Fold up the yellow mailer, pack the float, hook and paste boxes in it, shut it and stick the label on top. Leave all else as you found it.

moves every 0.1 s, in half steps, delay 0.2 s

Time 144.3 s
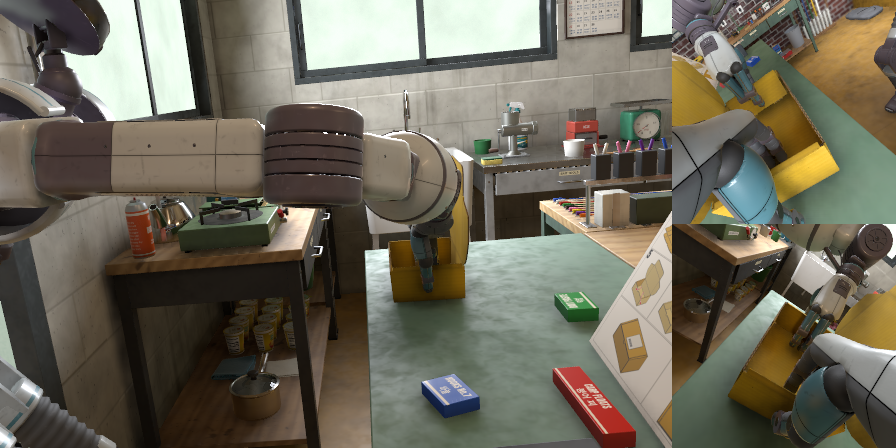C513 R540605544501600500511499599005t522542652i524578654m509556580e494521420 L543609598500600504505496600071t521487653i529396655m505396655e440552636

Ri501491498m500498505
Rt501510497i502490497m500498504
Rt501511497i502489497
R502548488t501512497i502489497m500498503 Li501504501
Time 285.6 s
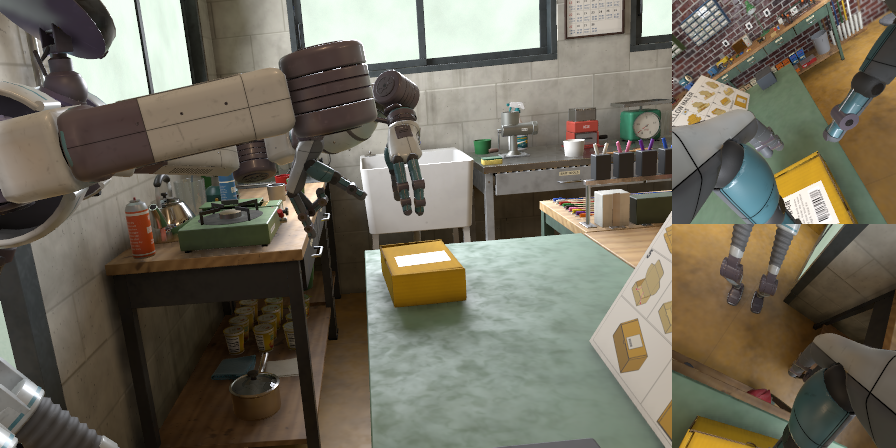C513 R494567562557582502419556517084t522486652i522628653m509554593e498501451 L531564562500600503491497600119t521512652i530371654m506371655e441541641

hold
hold
hold
hold
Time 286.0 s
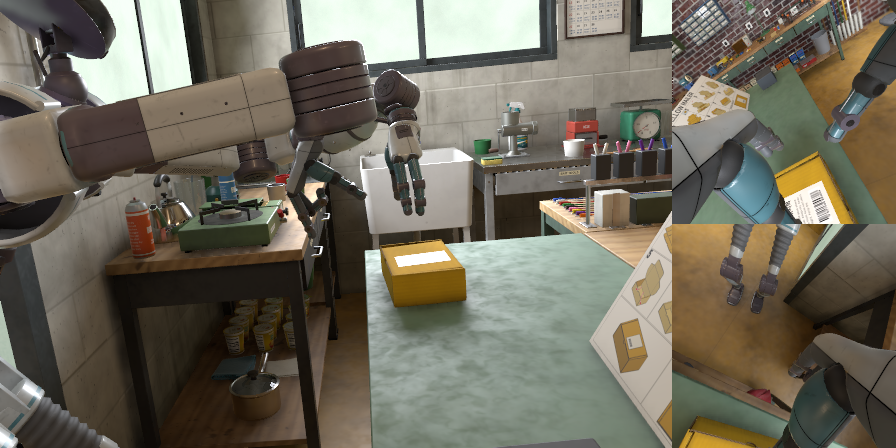C513 R494567562557582502419556517084t522486652i522628653m509554593e498501451 L531564562500600503491497600119t521514652i530372654m506370655e441541641

hold
hold
hold
hold
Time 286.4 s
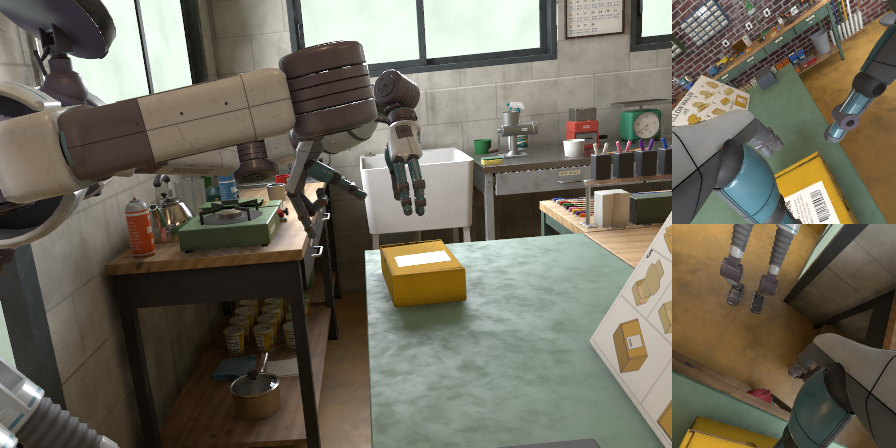C513 R494567562557582502419556517084t522486652i522628653m509554593e498501451 L531564562500600503491497600119t521514652i530372654m506370655e441541641

done
